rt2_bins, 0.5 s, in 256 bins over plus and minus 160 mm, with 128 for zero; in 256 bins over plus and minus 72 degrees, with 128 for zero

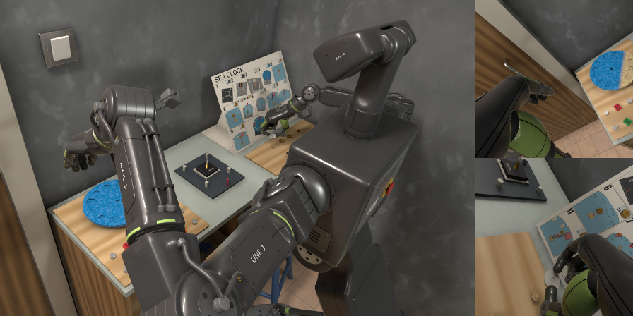R 425 -380 62, 3 2 -100, 80 60 4, 10, tips 17 28 107, 17 64 109, 6 44 66, -10 40 59, -21 40 54. L 333 384 383, 0 0 -100, -100 0 0, 96, tips 15 12 123, 21 -106 124, 4 -106 125, -13 -107 122, -28 -104 102. Base. Camera -164 679 864, 45 -65 -61, -77 -63 9

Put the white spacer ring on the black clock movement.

0 151 209 138 127 128 128 255 128 128 128 128 128 128 128 128 127 127 129 127 128 129 126 128 128 128 128 128 128 0 128 128 128 128 128 128 128 128 128 128 128 128 128 128 128 128 128 128
